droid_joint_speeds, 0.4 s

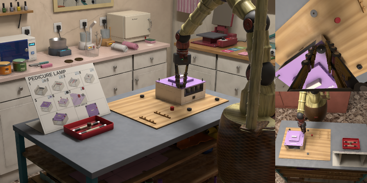R joints 17 12 33 90 -1 44 24, 571 -170 138, 1 -1 -100, 66 75 0, 25. Torso joints 264. Base. Camera -692 1731 844, 61 -73 -31, -77 -64 0

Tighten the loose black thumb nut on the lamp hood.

[0.00, 0.01, 0.00, -0.01, 0.01, 0.01, 2.14, 0.86, 0.000, 0.000, 0.000, 0.000]
